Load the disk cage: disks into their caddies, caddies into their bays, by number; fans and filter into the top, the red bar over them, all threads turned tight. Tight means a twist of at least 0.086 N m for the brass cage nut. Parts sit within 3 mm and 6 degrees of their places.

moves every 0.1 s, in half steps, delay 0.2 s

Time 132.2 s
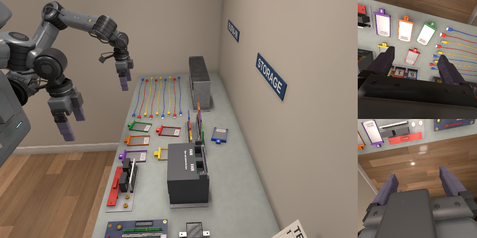C535 R409613394500600500504500400094e350528338 L427630502500600500496500600094e356552527

hold
R500498500 L500496500
R500490500e500490500 L500490500e500490500
R500478500e500478500 L500480500e500478500
R500468500e500466500 L500470500e502468501
R500462500e500460500 L500460500e500460500
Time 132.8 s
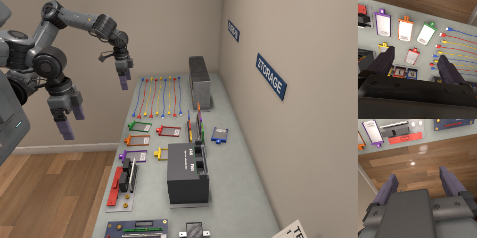C535 R409610394500600500504500400094e350526338 L427627502500600500496500600094e356550526

R500454500e497458501 L500452500e499456497
R500450500e497458501 L500450500e499456497
R500452500e497458501 L500454500e499456497
R500458500e500458500 L500458500e501458498
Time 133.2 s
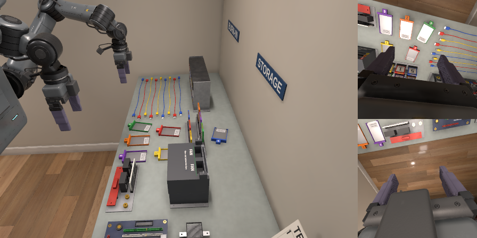C535 R409600394500600500504500400094e349517338 L427617502500600500496500600094e356541526

R500460500e500460500 L500460500e500460500
R500462500e500460500 L500462500e502462501
R500460500e500460500 L500460500e500460500
R500458500e500460500 L500458500e500458500
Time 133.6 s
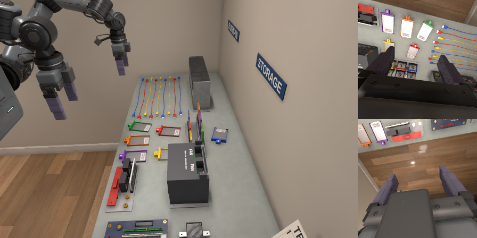C535 R409591394500600500504500400094e349508338 L427608502500600500496500600094e356532526

R500460500e500460500 L500460500e500460500
R500460500e500460500 L500460500e500460500
R500462500e502460501 L500462500e502460501
R500460500e502458501 L500460500e502460501
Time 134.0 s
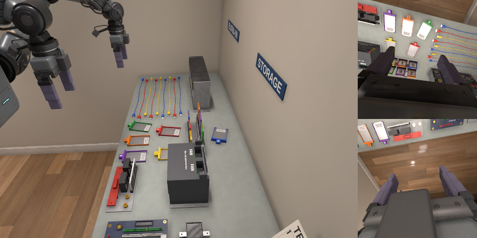C535 R409582394500600500504500400094e349499338 L427599502500600500496500600094e356523526

R500460500e502458501 L500460500e502460501
R500458500e500458500 L500458500e501458498
R500460500e500460500 L500460500e500458500
R500460500e500460500 L500460500e500460500
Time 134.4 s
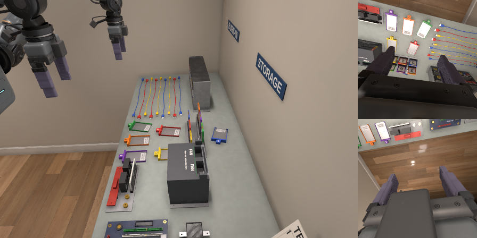C535 R409573394500600500504500400094e349490338 L427590502500600500496500600094e356513526

R500460500e500460500 L500460500e500460500
R500458500e500460500 L500458500e500458500
R500460500e502460501 L500460500e500460500
R500466500e503460499 L500466500e502462501
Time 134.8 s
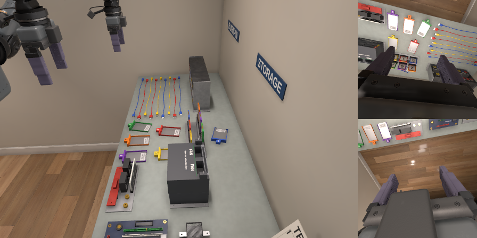C535 R409564394500600500504500400094e349481338 L427581502500600500496500600094e356504526

R500478500e507466500 L500476500e502468504
R500488500e505480499 L500488500e502482504
hold
hold
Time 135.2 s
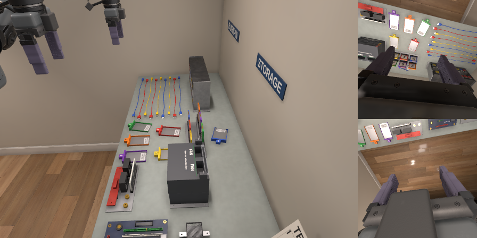C535 R409559394500600500504500400094e350474338 L427575502500600500496500600094e356498527

hold
hold
hold
B502499500
B510495499
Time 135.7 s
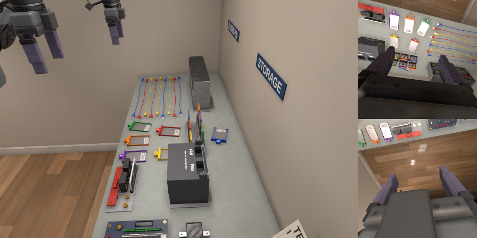C535 R409559394500600500504500400094e350474338 L427575502500600500496500600094e356498527

B522490498
B534484497
B543479497
B550476497
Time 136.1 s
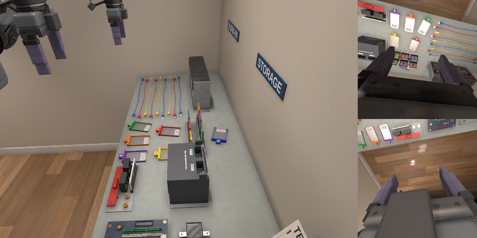C535 R416559391500600500504500400094e358474334 L434575499500600500496500600094e366498523

B554474496
B555473495
B553474496
B549477497
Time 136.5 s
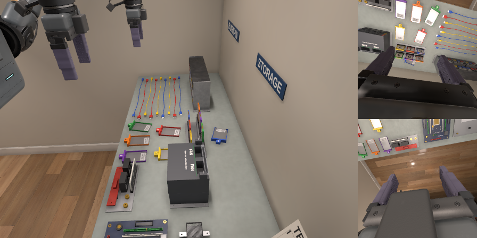C535 R438559380500600500503500400094e381474323 L458575488500600500497500600094e391498512

B542481497
B532485497
B520490498
B508496499
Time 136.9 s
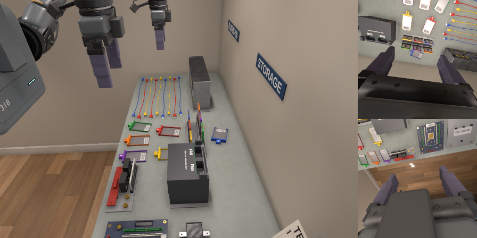C535 R459559370500600500502500400094e399474314 L479575477500600500498500600094e411498503

hold
hold
hold
hold
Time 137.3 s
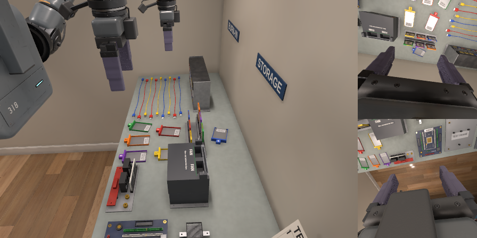C535 R462559368500600500501500400094e401474313 L483575476500600500498500600094e413498502

E499500
E485499
E462498
E443498
E442498
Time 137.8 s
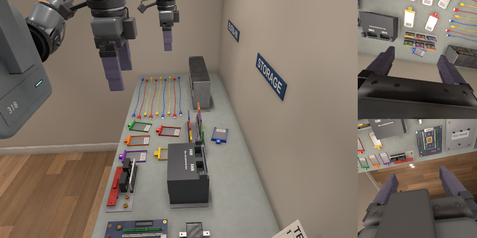C535 R462559368500600500501500400094e401474313 L483575476500600500498500600094e413498502

E460499
hold
hold
hold
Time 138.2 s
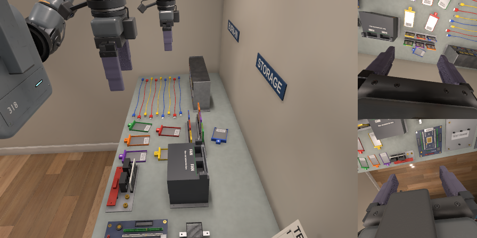C535 R462559368500600500501500400094e401474313 L483575476500600500498500600094e413498502

hold
hold
hold
L493506513502514499487
L485514529503530495500e472496516
